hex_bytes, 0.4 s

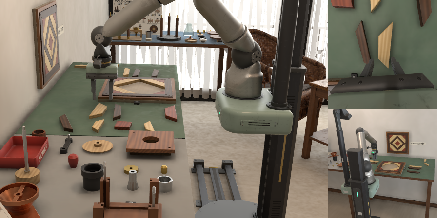R -213 516 1603, 0 100 0, -100 0 -3, 49. Base. Camera 569, 1 33 94, 100 -3 0

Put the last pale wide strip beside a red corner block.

9438628488067FD95A8CD800800800
